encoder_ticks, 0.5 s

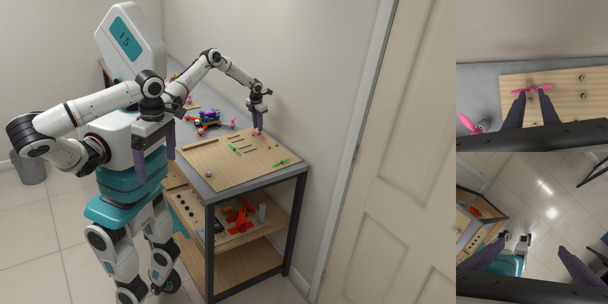R joints 155 42 -113 106 -39 102 -121, 318 -194 403, 0 0 -100, 0 -100 0, 128. L joints -11 115 -50 70 -35 43 13, 252 766 59, 8 15 -99, 89 -46 0, 30. Torso joints 395. Base. Camera 881 -875 1020, -37 75 -54, 89 46 3
3816,2530,764,3254,1600,3205,672,128,1923,3359,1480,2841,1648,2540,2197,30,395,0,0,2048

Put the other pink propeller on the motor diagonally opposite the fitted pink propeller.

3816,2530,764,3253,1600,3205,672,128,1912,3359,1490,2842,1646,2537,2214,30,395,0,0,2048
